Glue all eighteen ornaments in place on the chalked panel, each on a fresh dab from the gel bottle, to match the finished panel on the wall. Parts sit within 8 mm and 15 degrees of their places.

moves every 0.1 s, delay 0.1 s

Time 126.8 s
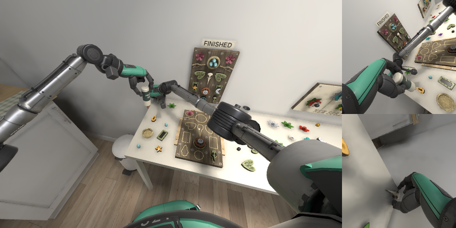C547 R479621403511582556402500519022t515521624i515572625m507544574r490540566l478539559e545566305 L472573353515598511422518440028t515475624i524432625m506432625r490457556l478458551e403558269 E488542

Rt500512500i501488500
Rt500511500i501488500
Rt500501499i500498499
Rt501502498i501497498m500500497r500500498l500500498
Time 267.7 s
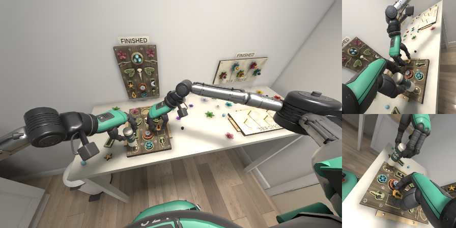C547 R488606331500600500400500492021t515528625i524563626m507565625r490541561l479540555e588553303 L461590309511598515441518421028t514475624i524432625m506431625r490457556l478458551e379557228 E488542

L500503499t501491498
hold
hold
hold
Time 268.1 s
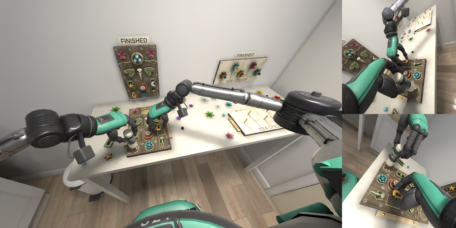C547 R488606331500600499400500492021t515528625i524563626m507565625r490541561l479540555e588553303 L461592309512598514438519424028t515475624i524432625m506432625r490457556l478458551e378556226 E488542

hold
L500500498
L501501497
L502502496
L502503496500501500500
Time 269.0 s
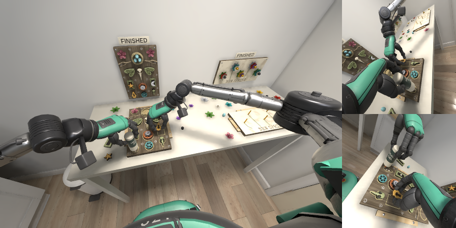C547 R488606331500600500400500492021t515528625i524563626m507565625r490541561l479540555e588553303 L462594307512598514438519424028t515475624i524432625m506432625r490457556l478458551e378556225 E488542

L500499500
hold
Lt502492498i499504499
L500500500
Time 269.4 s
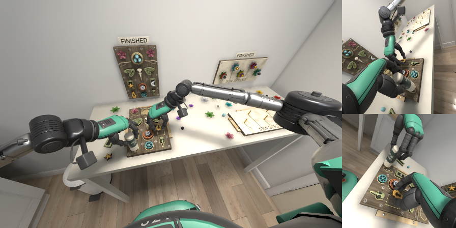C547 R488606331500600500400500492021t515528625i524563626m507565625r490541561l479540555e588553303 L462594307512598514438519424028t515474624i524432625m506431625r490457556l478458551e378556225 E488542

hold
hold
L500498499
L500494500
L500489500
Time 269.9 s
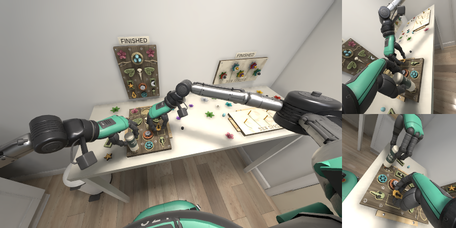C547 R488606331500600500400500492021t515528625i524563626m507565625r490541561l479540555e588553303 L462594307512598514438519424028t516475624i524432625m506432625r490457556l478458551e378556225 E488542

L500486500
L500486499
L500491499t500491498
hold
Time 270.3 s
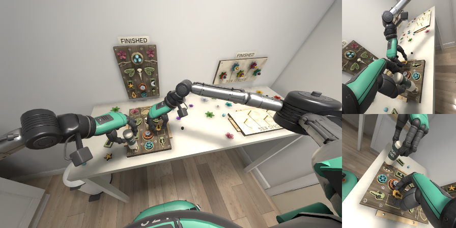C547 R488606331500600499400500492021t515528625i524563626m507565625r490541561l479540555e588553303 L462589307512598514438519424028t516475624i524432625m506432625r490457556l478458551e378555226 E488542

Rt502506499
hold
R499500499 L500499500
R496500496 L498494501
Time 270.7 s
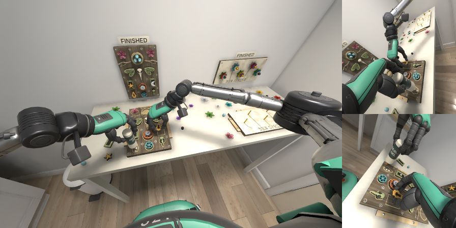C547 R488606331500600499400500492021t516528625i524563626m507565625r490541561l479540555e588553303 L462589307512598514438519424028t516475624i524432625m506432625r490457556l478458551e378555226 E488542

R490499492500499500500 L494488503
R481499485500497500500 L486480507
R472500478500496500500 L478473511
R466503473500496500500 L469473515
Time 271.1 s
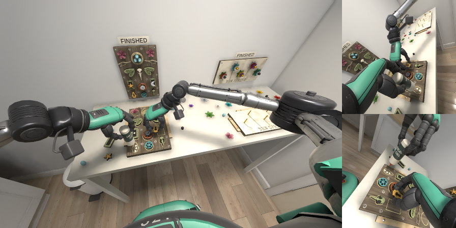C547 R483606327500600499400500491021t516528625i524563626m507565626r490541561l479540555e585553304 L459584308512598514438519424028t516475624i524432625m506432625r490457556l478458551e377552226 E488542

R464506471500495500500 L464477518
R466510473500495500500e473505508 L462485519t499491498
R471512478500496500500t500505499 L465493518
R480511485 L474498514
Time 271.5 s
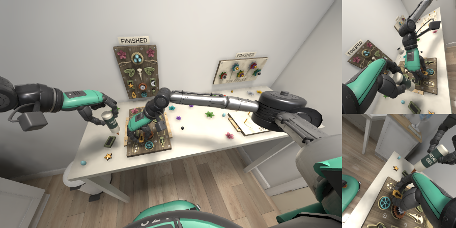C547 R468609315500600499401500483021t516528625i524563626m507565626r490541561l479540555e574556308 L444574315512598514438519424028t515475624i524432625m506432625r490457556l478458551e376547223 E488542

R489509491500499501500 L484499509
R496505495501499501500 L494499503500499501500
L499499500
hold
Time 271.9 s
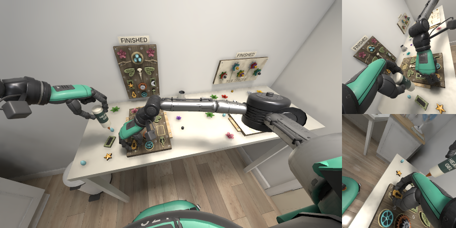C547 R462612310500600500402500481021t516528625i524563626m507565626r490541561l479540555e569558308 L436573319512598514438519424028t515475624i524432625m506432625r490457556l478458551e376547223 E488542

hold
hold
R501502501t500504499
R501504502500501500500i499497499r500500501l500499501
R501507502t500503499
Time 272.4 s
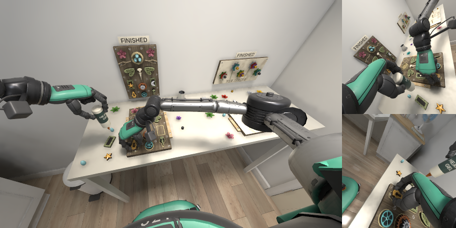C547 R462613311500600500402500481021t515528625i524563626m507565626r490541561l479540555e569558308 L436573319512598514438518424028t515475624i524432625m506432625r490457556l478458551e376547223 E488542

R500508501r500500502
R500507500i500498499l500500501
R500505500t500503499
Rm500499499l500500501 Lt501492498
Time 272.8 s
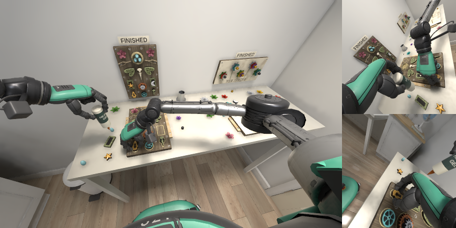C547 R462616311500600500402500482021t515527624i524563626m507564625r490541562l479540556e568559307 L436573319512598514438518424028t515475624i524432625m506432625r490457556l478458551e376547223 E488542

Rr500499501
R500500499l501500501
hold
Rt501503500
hold
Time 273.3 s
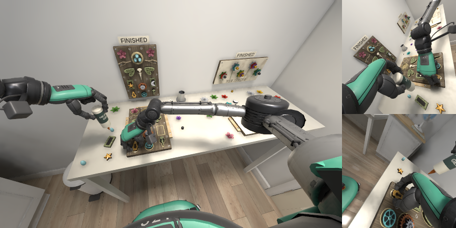C547 R462617311500600500402500482021t515527625i524563625m507564625r490540564l479540557e568559307 L436573319512598514438518424028t515475624i524432625m506432625r490457556l478458551e376547223 E488542

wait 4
R500499500
hold
hold
hold
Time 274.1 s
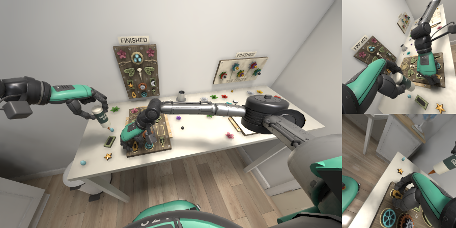C547 R462616311500600500402500482021t515527625i524563625m507564625r490540564l479540557e568559307 L436573319512598514438518424028t515475624i524432625m506432625r490457556l478458551e376547223 E488542

hold
hold
R500500500
hold
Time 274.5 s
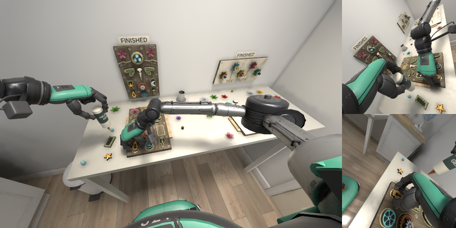C547 R462616311500600500402500482021t515527625i524563625m507564625r490540564l479540557e568559307 L436573319512598514438518424028t515475624i524432625m506432625r490457556l478458551e376547223 E488542

hold
R500501500
hold
hold
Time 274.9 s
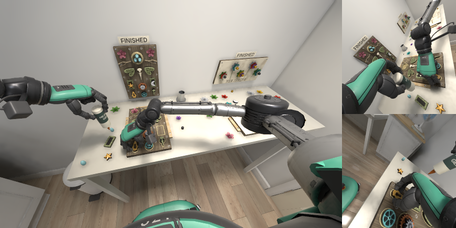C547 R462617311500600500402500482021t515527625i524563625m507564625r490540564l479540557e568560307 L436573319512598514438518424028t515475624i524432625m506432625r490457556l478458551e376547223 E488542

hold
Rt500501500i500499500m499500500
Rt500501500i500499500m500499500
Rt500499500i500501500m500501500
Rt500498500i500502500m501502500
Rt500498500i500502500m500503500
Rt500498500m500502500
Rt500498500m500500499
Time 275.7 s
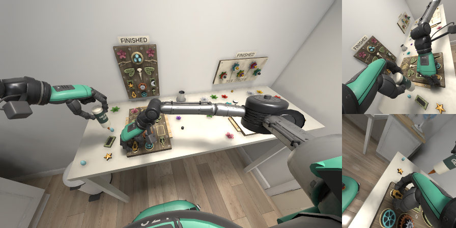C547 R462617311500600500402500482025t515525625i525565626m507567625r490540564l479540557e568559307 L436573319512598514438518424028t515475624i524432625m506432625r490457556l478458551e376547223 E488542

Rm500499500
Rt500498500
hold
Rt501498500i500501500
R501497500 L497500499
R501490500 L491500498
R499484503500503500500t500495500i500508500m500506500r500500501l500500501 L481499496
R498481509500508500500t499490500i499513500m500512500r500500502 L470499494
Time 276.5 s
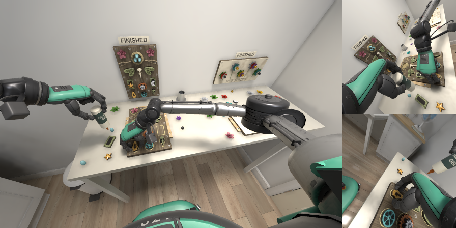C547 R462615311500600500402500482027t516523624i525566626m507566625r490540564l479540557e569559307 L435573319512598514438518424028t515475624i524432625m506432625r490457556l478458551e375546221 E488542

R497483514500513500500i499512500m500512500l500500502 L470499493
R497490517500516500500 L477499495
R496496518500517500500 L487500497
R496498519500518500500e497495502 L495500499t502491498m500505498
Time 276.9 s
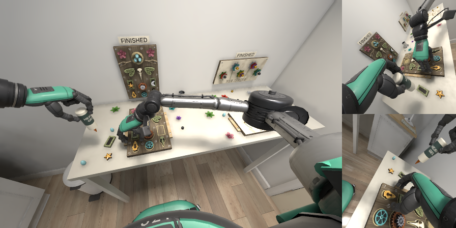C547 R461608317500600500400500499050t515514624i524579626m507579625r490540565l479539559e569556309 L423573316512598514438519424028t515475624i524432625m506432625r490457556l478458551e375541214 E488542

R497499519500518500500
R497499519500518500500 L500499500
R497500519500517499500
R496499518500517499500
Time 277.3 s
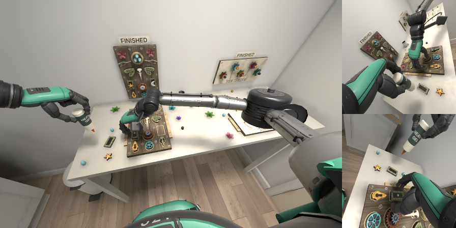C547 R460608325500600499404500526051t515513624i524579626m507580625r490540566l479539559e567555309 L422573316512598514438518424028t516475624i524432625m506432625r490457556l478458551e374540213 E488542

R496499519501518500500r500500501
R496500519501518500500 Lt500491499
R496500518501518500500
R497500518500517500500
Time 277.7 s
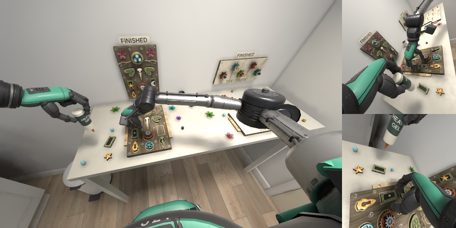C547 R458608333500600499414500551051t515513624i524579626m507580625r490540566l479540560e564556309 L422573316512598514438518424028t516475624i524432625m506432625r490457556l478458551e374540213 E488542

R497501518500517500500
R497503518501518500500
R497504517501517500500
R497506516500516500500e486500500
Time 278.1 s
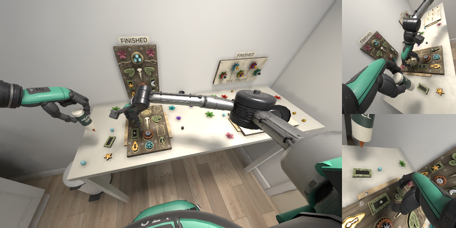C547 R456609342499600500433500574051t515513624i524579626m507580625r490540566l479540560e557557309 L422573316512598514438518424028t516475625i524432625m506432625r490457556l478458551e374540213 E488542

R497506512500513500500 Lt499491498m500504499
R498505507501509499500
R500504503500505499500
R500501501500502500500
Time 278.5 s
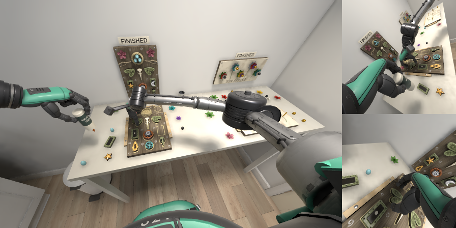C547 R455611347500600500446500584051t515513624i524579626m507580625r490540566l479540560e553558309 L422573316512598514438518424028t515475625i524432625m506432625r490457556l478458551e374540213 E488542

hold
hold
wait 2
R502501500
R503504501500501500500
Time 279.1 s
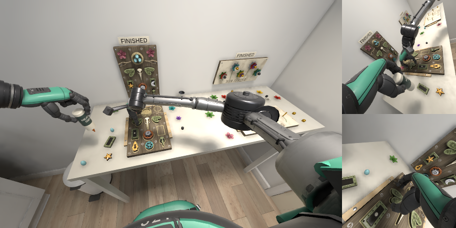C547 R455612347500600500448500585051t515513624i524579626m507580625r490540566l479540560e553558309 L422573316512598514438518424028t515475625i524432625m506432625r490457556l478458551e374540213 E488542

R502508501
R500511500
R500509500
R500505500
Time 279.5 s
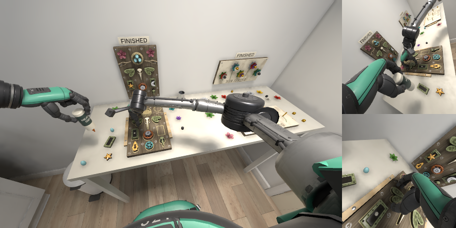C547 R456615347500600499448500586051t515513624i524579626m507580625r490540566l479540560e553559309 L422573316512598514438518424028t515475625i524432625m506432625r490457556l478458551e374540213 E488542

R500502500
hold
hold
Rt500506500i500494500m499495500
Rt500512500i500489500m499489500
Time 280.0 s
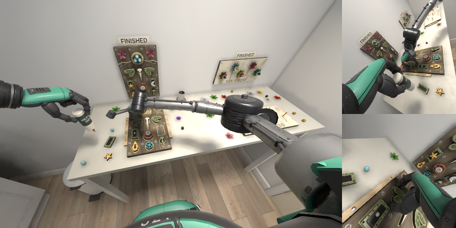C547 R456616348500600500448500586051t515513624i524579626m507580625r490540566l479540560e553560308 L422573316512598514438518424028t515475625i524432625m506432625r490457556l478458551e374540213 E488542

Rt500512500i500489500m500489500
Rt500502499i500499499m500501500r500500499
Rt500503499r500500497l500500498
hold
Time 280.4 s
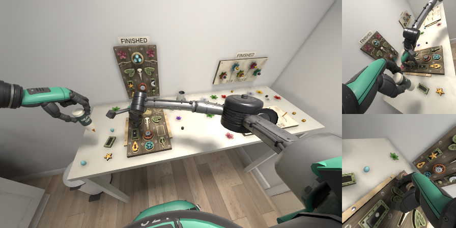C547 R456616348500600500448500586041t515517625i524574626m506573626r490540566l479540560e553560308 L422573316512598514438518424028t515475625i524432625m506432625r490457556l478458551e374540213 E488542

Rt500506500i499496500m500499500r500500497l500500497
Rm500498500r500500498
hold
Rt500505499r499501498l500501499
hold
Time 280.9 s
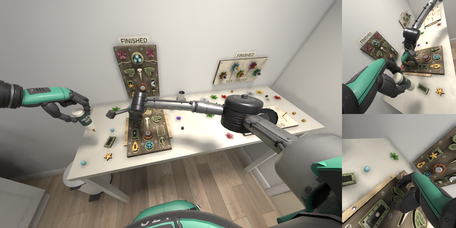C547 R456616348500600500448500586042t515517625i523575626m506574625r490540562l478540556e553560308 L422573316512598514438518424028t515475625i524432625m506432625r490457556l478458551e374540213 E488542

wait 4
R500499500
hold
R500498500
hold
hold
hold
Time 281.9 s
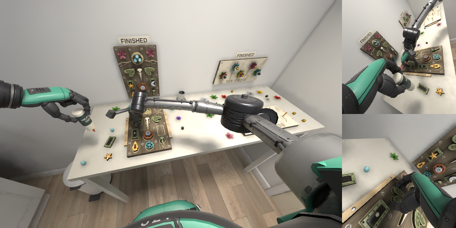C547 R456616348500600500448500586041t515518624i523575626m506574625r490541561l478541555e553560308 L422573316512598514438518424028t515475625i524432625m506432625r490457556l478458551e374540213 E488542

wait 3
R501499500
R501498500
R500497500
R500497499
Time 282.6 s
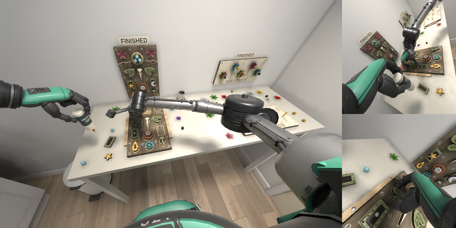C547 R456615348500600500448500586039t515520624i523574626m506574625r490541561l478541555e553560308 L422573316512598514438518424028t515475625i524432625m506432625r490457556l478458551e374540213 E488542

R500498499t499503500i500497500m500498500l501500499
R500498500t500503500
R500498500i500497500m500498500
Rt500503500m500498500
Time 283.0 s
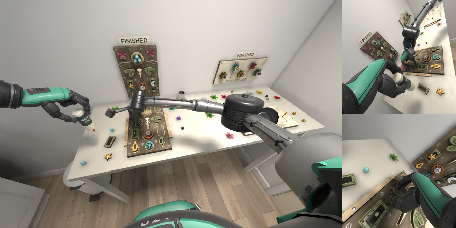C547 R456615348500600500448500586033t515523624i523571626m506572625r490541561l479541555e553559309 L422573316512598514438518424028t515475625i524432625m506432625r490457556l478458551e374540213 E488542

Rt500503500i500497500m500498500
Rm500498500
Rt500502499i500497499m500498499
Ri500498499
Rt500501500
Rm500499500
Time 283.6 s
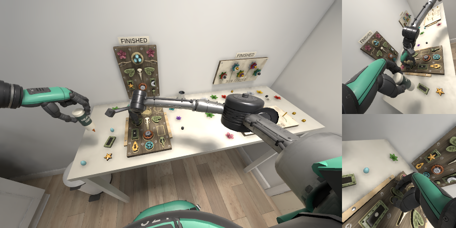C547 R456614348500600500448500586025t515528624i523567625m506569625r490541561l479541555e553559309 L422573316512598514438518424028t515475625i524432625m506432625r490457556l478458551e374540213 E488542

Rt500496501i500503501m500502501r500500502l500500501
Rt500490501i500509501m500507501r500501503l501498503
R500500500t500488500i500511500m500509500r500501504
Rt500491500m500507500r500500502l500499503
R500499500r500500502l500500502
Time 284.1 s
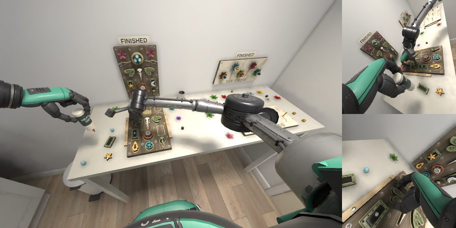C547 R456614348500600500448500586044t515517624i523576626m506577625r490541564l479539558e553559309 L422573316512598514438518424028t515475625i524432625m506432625r490457556l478458551e374540213 E488542

Rr500499501
Rr500499501
Rr500499501
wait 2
R501494500
R503489500500501500500t500499500i500502500m500502500
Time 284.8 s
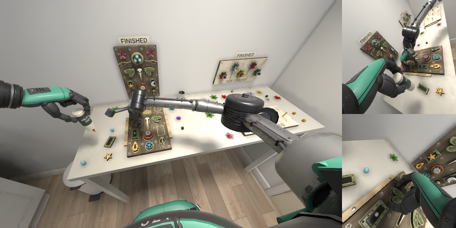C547 R456614348500600500448500586049t515514624i523578625m506579625r490540566l479539559e553559309 L422573316512598514438518424028t515475625i524432625m506432625r490457556l478458551e374540213 E488542

R513486503500505500500 Lt500490497i500503499m500503499
R526487505500509500500
R537492507500513500500
R542498508500515499500
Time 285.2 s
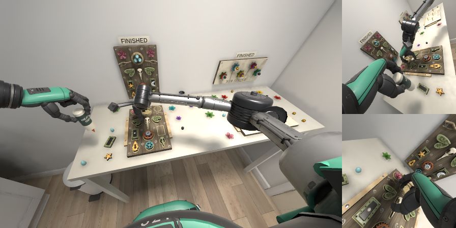C547 R464608349499600500457500590051t515514624i523580625m506580625r490540566l479539559e558558309 L422573316512598514438518424028t515474624i524432625m506431625r490457556l478458551e375540213 E488542

R540503508500514499500e525498497
R534505507500513499500
R524506505500509499500
R514507503500506499500
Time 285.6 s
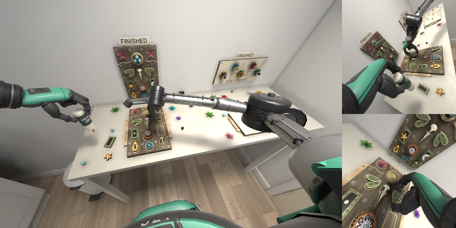C547 R480610353500600500477500597052t515514624i523580625m506580625r490540566l479539559e569558308 L422574316512598514438518424028t515474624i524432625m506431625r490457556l478458551e374540213 E488542

hold
hold
R500500500
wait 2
R500501500500501500500
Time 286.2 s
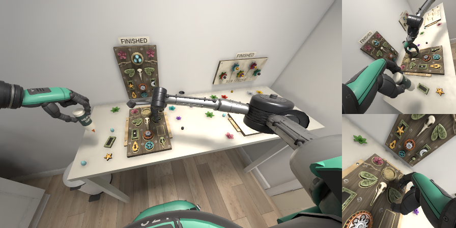C547 R482612353500600500480500598052t515514624i523580625m506580625r490540566l479539559e571559307 L422574316512598514438518424028t515474624i524432625m506431625r490457556l478458551e374540213 E488542

R500504500500502500500
R500509500 Lt501492498i499504500m500505499
R500511500
R500509500
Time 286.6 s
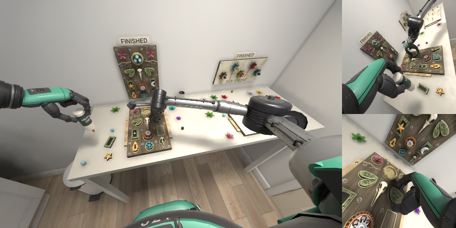C547 R482615354501600500482500598052t515514624i523580625m506580625r490540566l479539559e570560307 L422574316512598514438518424028t515474624i524432625m506431625r490457556l478458551e374540213 E488542

R500506499
hold
R500500500
Rt500503500i500497500m500497500
Rt500509500i500492500m500492500
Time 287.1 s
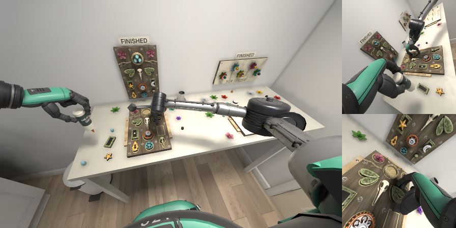C547 R482617354501600500482500598051t515514624i523580625m506580625r490540566l479539559e570561307 L422574316512598514438518424028t515474624i524432626m506431625r490457556l478458551e374540213 E488542

Rt500512500i500488500m500488500
Rt500501500i500501500m500501500
Rt500502500i500502500m500503500r500500498l500500499
Rt500503499m500503499r500500497l500500498
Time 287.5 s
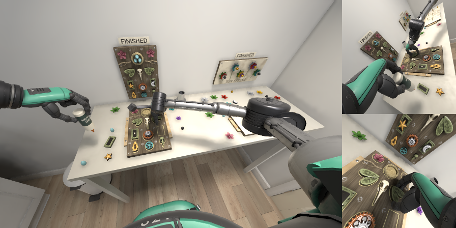C547 R482617354500600500482500598042t515517625i524574626m506574626r490540566l479539559e570561307 L422574316512598514438518424028t515474624i524432626m506431625r490457556l478458551e374540213 E488542

Rt500506499i500497499m500497499r500500497l501500497
Rr500500497l501501498
Ri500497500m500497500r500501498l500501498
Rr500501498
hold
